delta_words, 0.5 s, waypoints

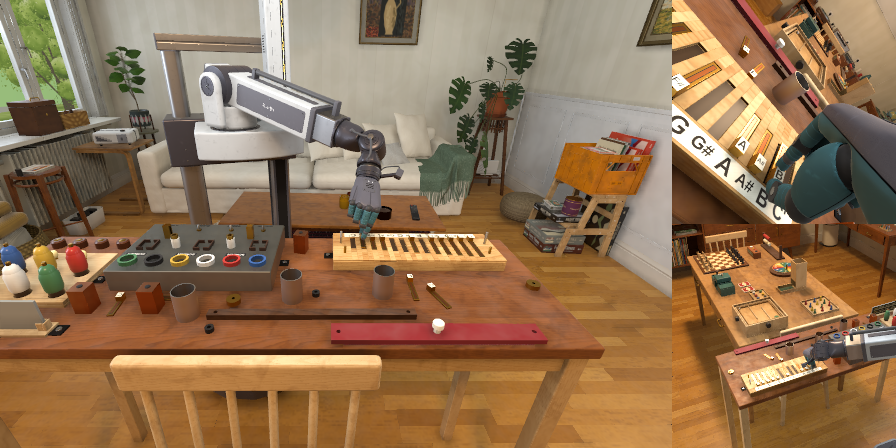R 75 377 729, -21 97 -9, 2 -9 -100, 0, tips 15 36 122, 16 61 122, 7 33 70, -8 28 64, -17 31 56. Base. Camera 426, 1 44 90, 100 -2 0

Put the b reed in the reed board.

R down 3 away 1 tipaway 3 tipright 9t502514496i502485496m500500501r500500499l501500501 B500500500
